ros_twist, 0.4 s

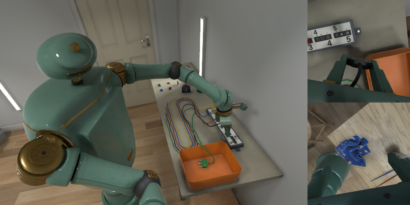R 387 -418 207, 0 0 -100, 0 -100 0, 110. L 580 246 159, 21 1 -98, -4 -100 -2, 44. Base. Camera 453 -424 839, -28 76 -59, 96 24 -14

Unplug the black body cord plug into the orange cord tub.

right_twist: {linear: {x: 0.000, y: 0.000, z: 0.000}, angular: {x: 0.00, y: 0.00, z: 0.00}}
right_gripper: {position: 0.110}
left_twist: {linear: {x: -0.042, y: -0.223, z: -0.003}, angular: {x: 0.01, y: 0.06, z: -0.60}}
left_gripper: {position: 0.034}
cmd_vel: {linear: {x: 0.000, y: 0.000}, angular: {z: 0.000}}
